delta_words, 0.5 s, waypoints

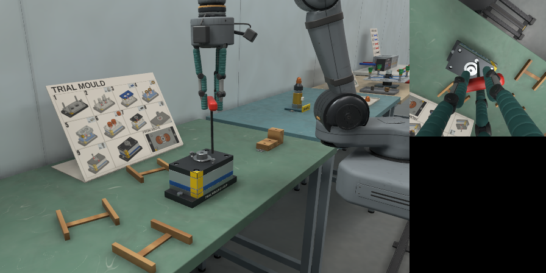R 21 167 806, 2 100 -1, 58 -2 -82, 29. Base. Camera 411, 0 30 95, 100 1 0

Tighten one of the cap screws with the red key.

R left 3 up 1 away 4 tipnear 1 ccw 61 close 9
